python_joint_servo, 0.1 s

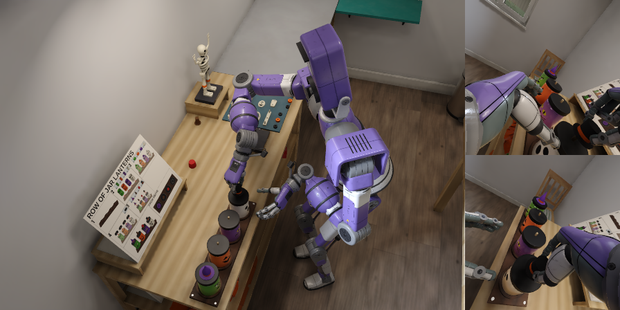R joints 92 40 -91 123 46 -61 48, 417 -11 192, -1 -2 -100, 73 68 -2, 16, tips 16 25 124, 16 67 125, 6 45 63, -10 42 56. L joints 15 21 -67 124 110 97 -25, 342 61 164, 90 -24 -37, -26 -96 0, 96, tips 15 9 124, 21 -103 125, 4 -103 125, -12 -104 121. Torso joints 480. Base. Camera 560 935 1552, -9 -63 -77, -98 21 -6
right.servo_j([1.610, 0.702, -1.584, 2.147, 0.809, -1.070, 0.830])
right.gripper.move(0.016)
right.move_thumb(0.016, 0.025, 0.124)
right.move_index(0.016, 0.067, 0.125)
right.move_middle(0.006, 0.045, 0.063)
right.move_ring(-0.010, 0.042, 0.056)
left.servo_j([0.264, 0.364, -1.177, 2.158, 1.919, 1.695, -0.428])
left.gripper.move(0.096)
left.move_thumb(0.015, 0.009, 0.124)
left.move_index(0.021, -0.103, 0.125)
left.move_middle(0.004, -0.103, 0.125)
left.move_ring(-0.012, -0.104, 0.121)
torso.move(0.480)
base.move(0.000, 0.000, 0.000)

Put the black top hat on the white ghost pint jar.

right.servo_j([1.605, 0.700, -1.585, 2.144, 0.804, -1.067, 0.830])
right.gripper.move(0.000)
right.move_thumb(0.016, 0.039, 0.121)
right.move_index(0.017, 0.054, 0.122)
right.move_middle(0.007, 0.045, 0.063)
